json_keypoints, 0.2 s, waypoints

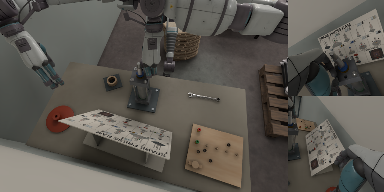R 718 -353 304, 0 0 -100, 80 60 0, 87, tips 21 4 153, 34 111 155, 10 111 155. L 614 17 238, 0 -1 -100, -98 -20 0, 0, tips 24 -43 134, 27 -72 135, 9 -54 85. Base. Camera 999 88 789, -42 -13 -90, -16 98 -6
{"right": {"points": [717.9, -352.9, 424.4, 675.5, -385.7, 304.5, 760.7, -321.1, 304.4], "thumb": [21.5, 4.2, 153.3], "index": [33.9, 111.4, 154.6], "middle": [9.6, 111.5, 154.6]}, "left": {"points": [614.6, 18.2, 357.8, 604.6, 15.2, 237.8, 624.3, 19.1, 237.8], "thumb": [24.3, -43.2, 133.7], "index": [27.3, -71.7, 135.0], "middle": [9.0, -54.2, 85.3]}, "base": [0.0, 0.0, 0.000]}

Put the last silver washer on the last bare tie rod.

{"right": {"points": [717.8, -352.9, 424.2, 675.7, -385.7, 304.2, 760.5, -321.0, 304.2], "thumb": [21.5, 4.5, 153.3], "index": [33.9, 111.8, 154.5], "middle": [9.5, 112.0, 154.6]}, "left": {"points": [614.6, 18.2, 358.1, 604.2, 15.1, 238.1, 624.6, 19.2, 238.1], "thumb": [24.3, -42.2, 133.7], "index": [27.3, -72.7, 135.1], "middle": [8.9, -54.2, 85.2]}, "base": [0.0, 0.4, 0.000]}
